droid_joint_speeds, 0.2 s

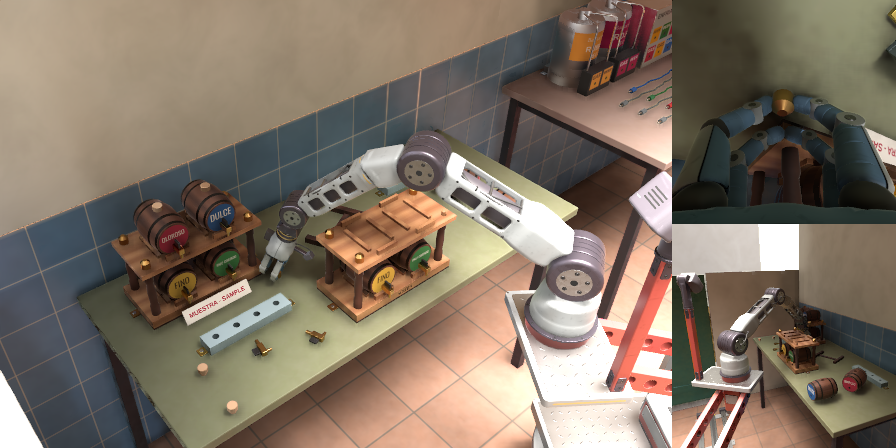R joints 22 56 75 -1 29 -87, 1009 -294 21, 31 -14 -94, 40 91 0, 16, tips 19 -17 146, 18 15 145, -18 7 142, -18 -7 142. Torso joints 366. Base. Camera 926 1133 1329, -5 -78 -63, -100 6 0

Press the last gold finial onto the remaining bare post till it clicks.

[0.00, 0.00, 0.00, 0.00, 0.00, 0.00, 0.99, 0.000, 0.000, 0.000, 0.000, 0.005, 0.002, 0.000, 0.024, 0.024, 0.000, -0.009, 0.017, 0.000, 0.000, 0.000, 0.00]
